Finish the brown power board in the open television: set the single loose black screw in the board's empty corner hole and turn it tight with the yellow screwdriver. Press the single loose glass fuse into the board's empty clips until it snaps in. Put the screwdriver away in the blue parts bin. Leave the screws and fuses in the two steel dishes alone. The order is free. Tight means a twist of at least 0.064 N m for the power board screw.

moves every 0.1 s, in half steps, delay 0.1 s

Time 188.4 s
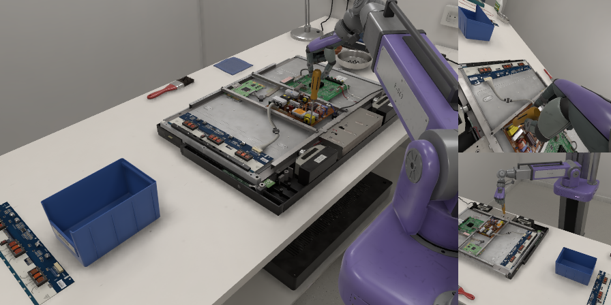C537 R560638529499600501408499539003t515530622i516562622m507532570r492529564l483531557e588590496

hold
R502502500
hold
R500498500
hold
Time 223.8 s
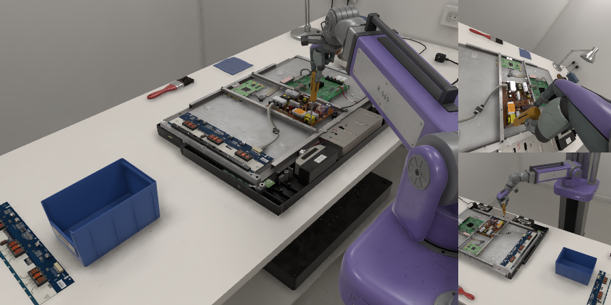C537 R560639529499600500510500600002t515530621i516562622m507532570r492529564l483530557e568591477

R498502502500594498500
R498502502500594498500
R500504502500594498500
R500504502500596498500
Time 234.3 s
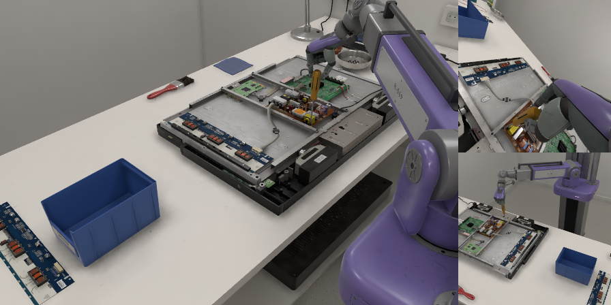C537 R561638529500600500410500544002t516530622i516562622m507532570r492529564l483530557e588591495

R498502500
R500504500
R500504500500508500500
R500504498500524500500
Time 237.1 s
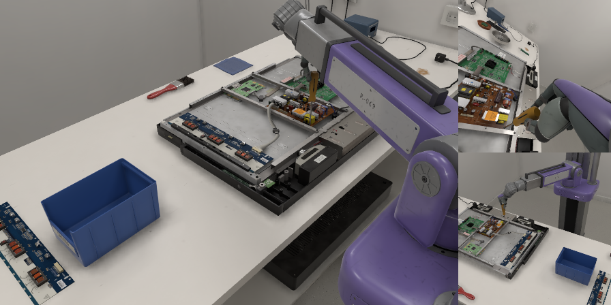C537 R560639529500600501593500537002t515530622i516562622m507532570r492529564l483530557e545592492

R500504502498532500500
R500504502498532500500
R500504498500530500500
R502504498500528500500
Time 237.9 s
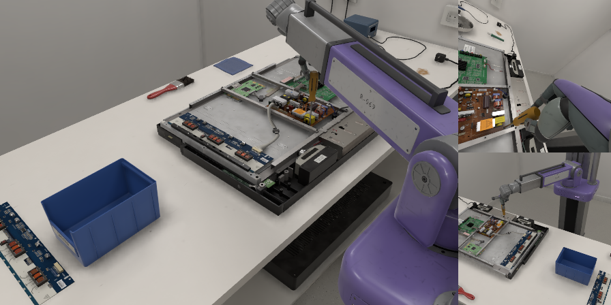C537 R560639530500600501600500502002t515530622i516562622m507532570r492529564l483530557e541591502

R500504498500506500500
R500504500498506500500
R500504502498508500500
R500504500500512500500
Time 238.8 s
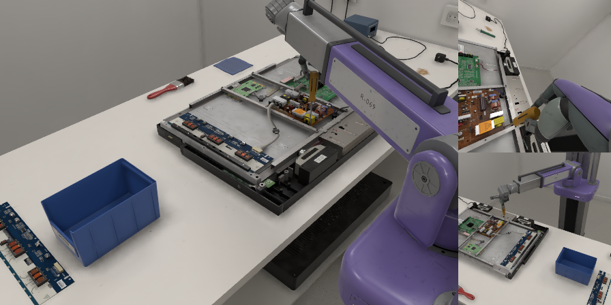C537 R560639529500600501600500493002t515530622i516562622m507532570r492529564l483530557e541591504

R502492498500480500500
R502494498500456500500
R503498497500426502500
R503498497500404502500
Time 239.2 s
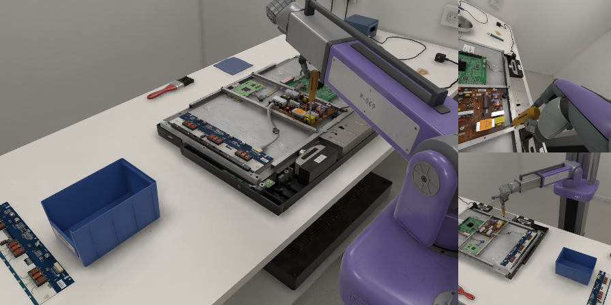C537 R559638530500600500599500515002t516530622i516562622m507532570r492529564l483530557e543591496

R503498495502396500500
R502498498502392500500
R499498496502392500500
R503496497502392502500
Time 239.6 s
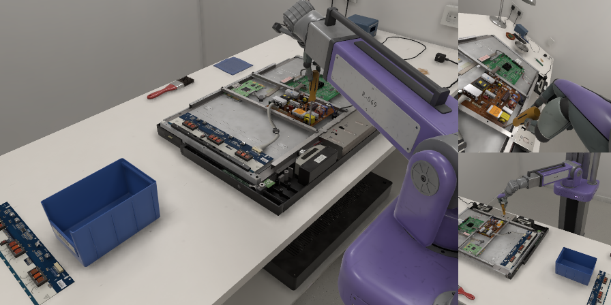C537 R560639529500600499560501580002t516530622i516562622m507532570r492529564l483530557e556591480

R503496497502394502500
R504496499502392502500
R504498499502392502500
R504498499502394502500
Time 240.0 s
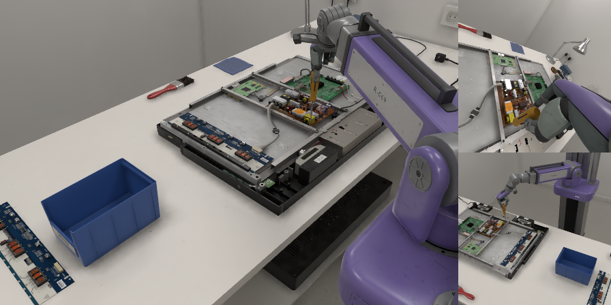C537 R560638529501600500487501599002t516530622i516562622m507532570r492529564l483530557e574591478

R502498502500392502500
R502496502500396502500
R504496501501412504500
R504498499501438504500
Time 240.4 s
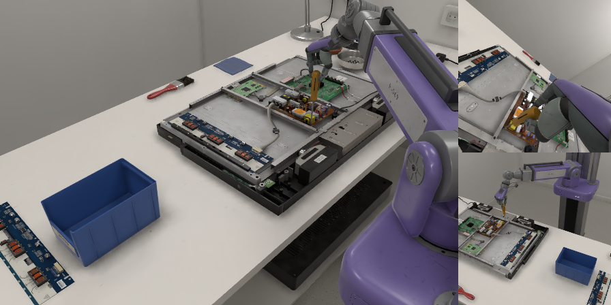C537 R560638529501600501422500563002t516530622i516562622m507532570r492529564l483530557e586591490

R500498502498466502500
R498498500498488500500
hold
hold
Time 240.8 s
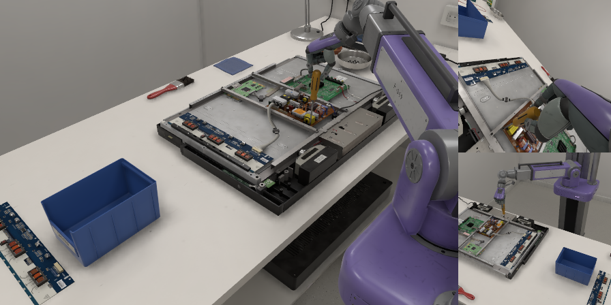C537 R560638529500600501410499544002t516530622i516562622m507532570r492529564l483530557e588591495

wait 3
R502498498
hold
R504498499
R502498500
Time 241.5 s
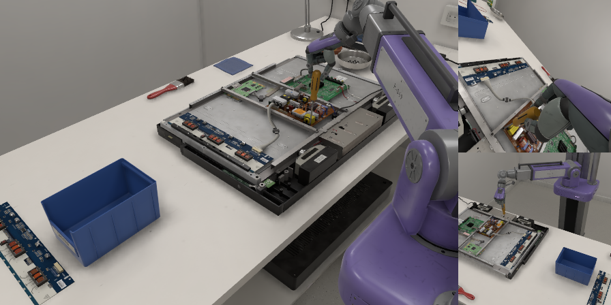C537 R560638529500600501410499545002t516530622i516562622m507532570r492529564l483530557e588591495

hold
R500498498
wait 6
R500502500
R500504500
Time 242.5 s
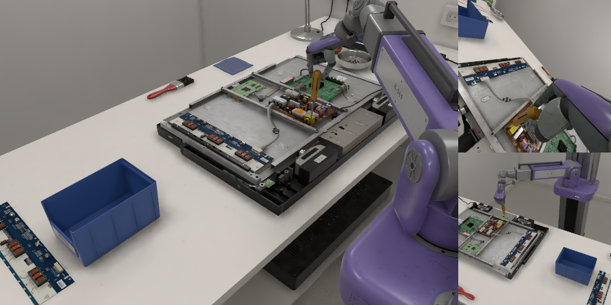C537 R561639529500600501410499545002t516530622i516562622m507532570r492529564l483530557e588591495

R500504498
R500504498
R500506500
R500504500500504500500
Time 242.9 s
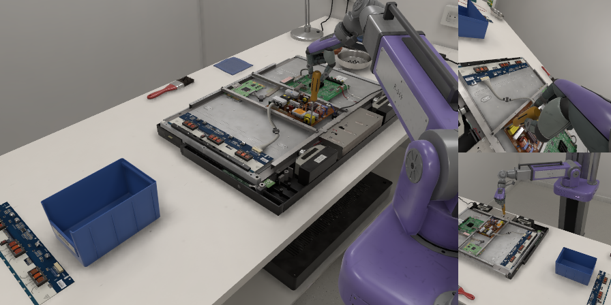C537 R561639529499600501410499545002t515530622i516562622m507532570r492529564l483530557e588592495

R502504500500508500500
R500504500500514500500
R500504498500518500500
R500506498500520500500
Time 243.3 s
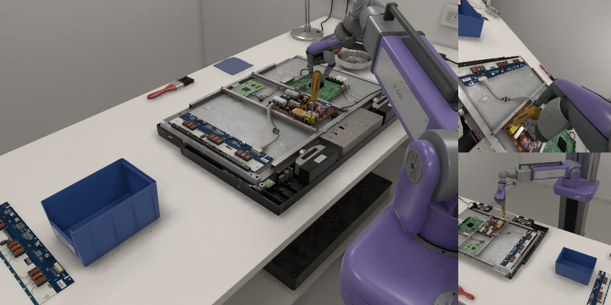C537 R561639529499600501414499551002t515530622i516562622m507532570r492529564l483530557e587592492

R502504500500522500500
R500504500500522500500
R500504500500522500500
R500504500500522500500
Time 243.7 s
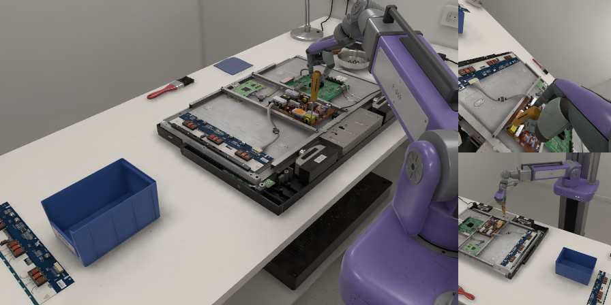C537 R560639529499600501423499564002t515530622i516562622m507532570r492529564l483530557e586592488

R502506500500522500500
R500504498500522500500
R500504500500522500500
R500504500500522500500
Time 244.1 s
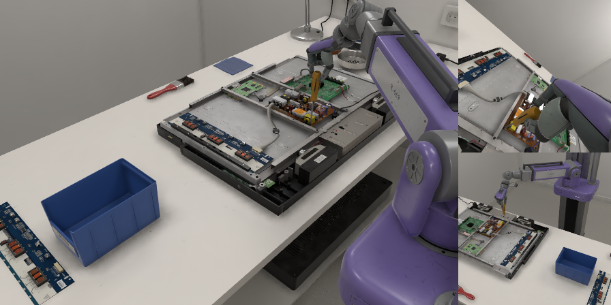C537 R560639529499600501434499575002t515530622i516562622m507532570r492529564l483530557e584592485

R502504500500520500500
R498506500500520498500
R498504500500522498500
R500504500500522500500
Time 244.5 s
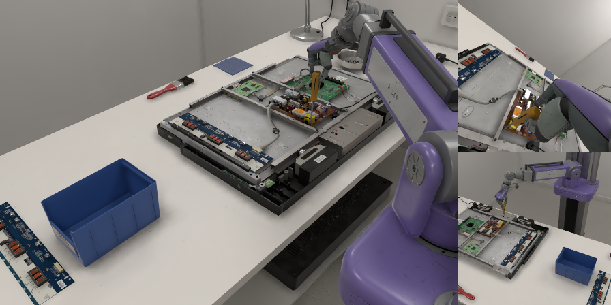C537 R560639529500600500446499584002t515530622i516562622m507532570r492529564l483530557e581592482

R500504500500522500500
R502504498500522500500
R500506500500522500500
R500504500500522500500
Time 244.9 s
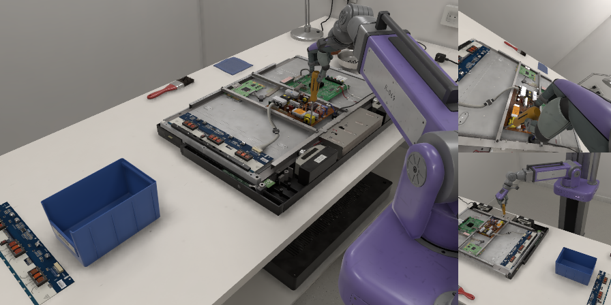C537 R560639529499600501462499593002t515530622i516562622m507532570r492529564l483530557e578592480

R500504500500522500500
R502504500500520500500
R500504500500520500500
R500506498500522500500
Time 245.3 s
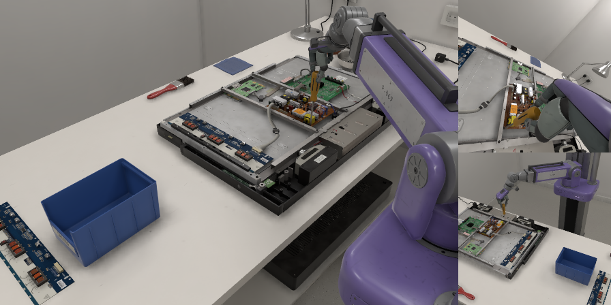C537 R560639529499600501477499597002t515530622i516562622m507532570r492529564l483530557e575592478

R500504498500522500500
R498504500500522498500
R498504500500522498500
R502504498500522500500
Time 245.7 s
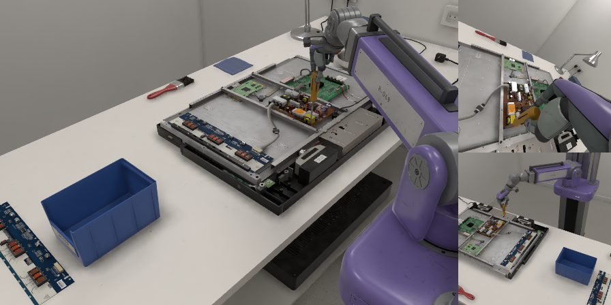C537 R560639529500600501491499600002t515530622i516562622m507532570r492529564l483530557e571592477

R502506500500522500500
R500504502498522500500
R500504502498522500500
R500506500500522500500
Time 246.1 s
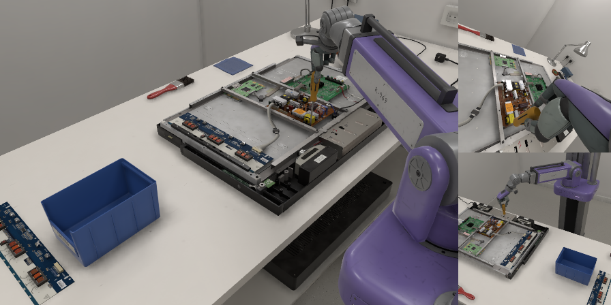C537 R560639529499600500509500600002t515530622i516562622m507532570r492529564l483530557e568592477

R500504500500520500500
R500504500500520500500
R502506500500522500500
R502504498500522500500
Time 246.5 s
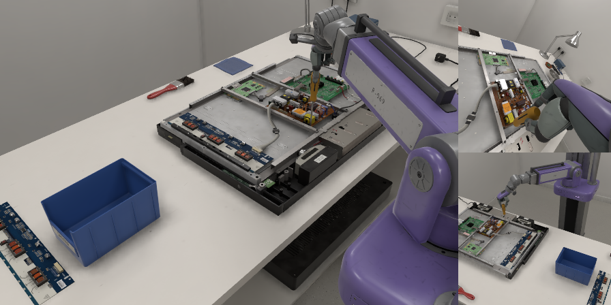C537 R560639529499600501522499598002t515530621i516562622m507532570r492529564l483530557e564592477

R498504498500522498500
R498506502498522498500
R501504504498522500500
R500504500500522500500
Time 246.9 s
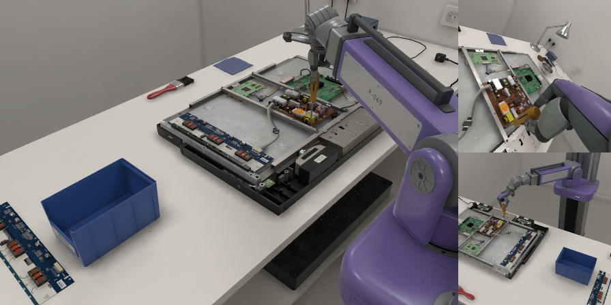C537 R560639529500600501537500593002t515530621i516562622m507532570r492529564l483530557e560592478

R502504498500522500500
R500504498500516500500
hold
hold
